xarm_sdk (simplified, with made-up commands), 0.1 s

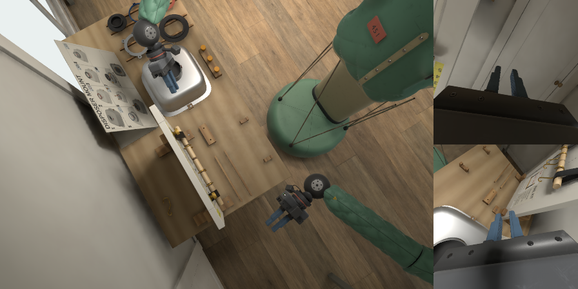R 723 -292 255, 4 76 -65, 55 53 65, 17. L 672 312 217, 96 19 -19, -24 92 -30, 22. Base. Camera 769 112 1261, -7 -14 -99, -86 51 -1
right.set_servo_cartesian([722.9, -291.5, 254.6, 134.9, -23.2, 155.5])
right.set_gripper_position(128)
left.set_servo_cartesian([672.2, 312.1, 216.5, -121.5, 69.1, -108.9])
left.set_gripper_position(172)
base.move(0.0, 0.0, 0.0)

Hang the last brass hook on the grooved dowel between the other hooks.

right.set_servo_cartesian([721.6, -292.5, 255.4, 134.8, -23.2, 155.5])
left.set_servo_cartesian([671.0, 311.1, 217.8, -121.3, 69.1, -108.7])
base.move(4.1, 2.6, 0.0)
